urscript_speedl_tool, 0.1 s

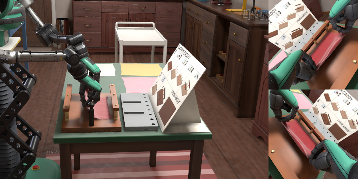R -172 561 1349, -18 98 -1, 88 17 44, 0, tips 14 35 125, 21 45 119, 4 49 120, -10 38 59, -21 37 55. L -192 562 1544, -18 98 -4, -96 -16 23, 0, tips 11 -35 125, 20 -45 119, 4 -49 120, -10 -38 58, -21 -37 55. Base. Camera 1406, 1 34 94, 100 -3 0

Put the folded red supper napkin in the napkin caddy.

speedl(in_tool([0.004, -0.012, 0.027, 0.11, 0.01, -0.03]), a=5) # right
rq_move(255) # right
set_thumb([0.000, 0.000, 0.000]) # right
set_index([0.000, 0.000, 0.000]) # right
set_middle([0.000, 0.000, 0.000]) # right
set_ring([0.000, 0.000, 0.000]) # right
set_little([0.000, 0.000, 0.000]) # right
speedl(in_tool([0.009, 0.022, 0.014, -0.04, 0.03, -0.01]), a=5) # left
rq_move(254) # left
set_thumb([0.000, 0.000, 0.000]) # left
set_index([0.000, 0.000, 0.000]) # left
set_middle([0.000, 0.000, 0.000]) # left
set_ring([0.000, 0.000, 0.000]) # left
set_little([0.000, 0.000, 0.000]) # left
set_base([0.000, 0.000, 0.00])
